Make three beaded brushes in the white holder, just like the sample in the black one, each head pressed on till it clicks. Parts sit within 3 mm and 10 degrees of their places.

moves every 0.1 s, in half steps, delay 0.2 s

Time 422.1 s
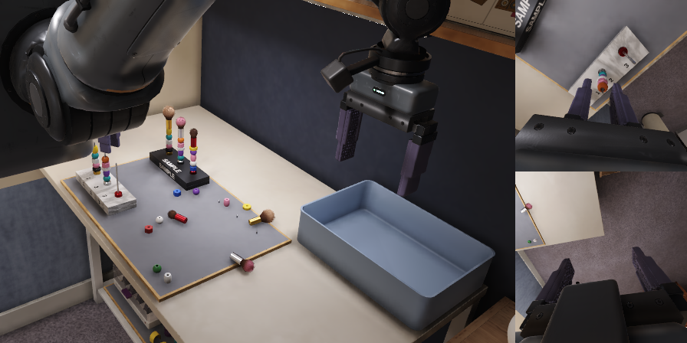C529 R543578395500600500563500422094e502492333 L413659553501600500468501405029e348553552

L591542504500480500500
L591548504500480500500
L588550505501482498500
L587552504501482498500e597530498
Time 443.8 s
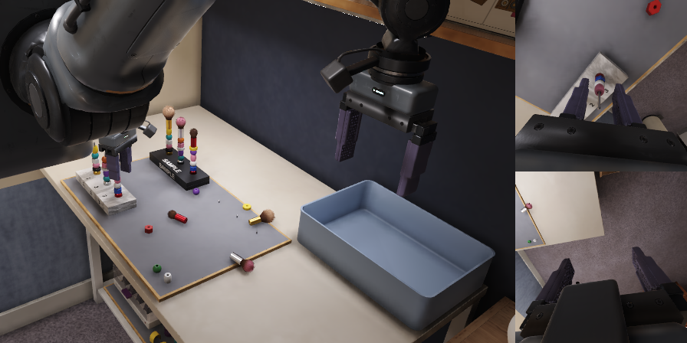C529 R543578395500600500563500422094e502492333 L423670537500600500461500408038e364559557

L589518533500528500500e588510502
L590522544500528500500
L589522553500528500500
L588522555500530500500
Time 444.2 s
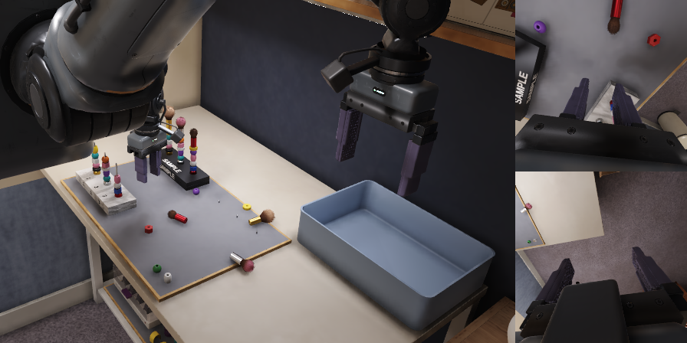C529 R543578395500600500563500422094e502492333 L442673540500600500444500417038e382559558

L584524555501528498500
L579528552501526498500
L560534540500520500500
L540538526500514500500
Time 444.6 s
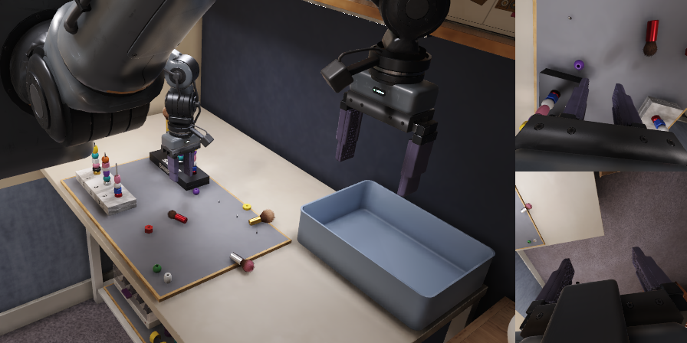C529 R543578395500600500563500422094e502492333 L461678552500600500428500431038e400562556

L517526514
L504510505
hold
hold
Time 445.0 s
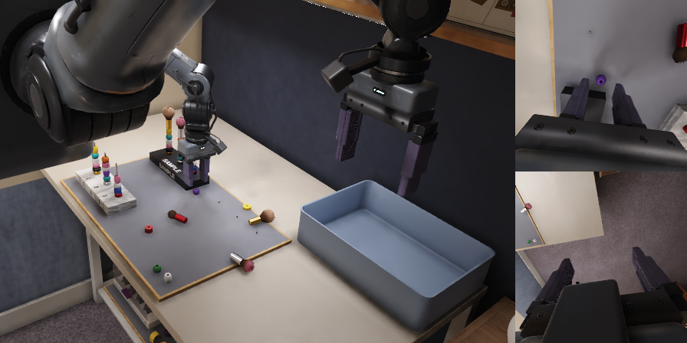C529 R543578395500600500563500423094e502492333 L469684557500600500422500438038e412567551

hold
hold
L500514500
L501528498
L501538498
